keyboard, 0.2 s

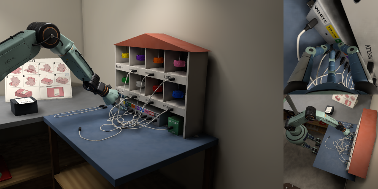R -92 412 1345, 65 65 40, 73 -38 -57, 10, tips 0 -10 147, 13 8 147, -10 10 146. Base. Camera 454, 0 24 97, 100 -1 0

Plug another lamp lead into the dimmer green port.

> d3 r1 s1 q4 x10
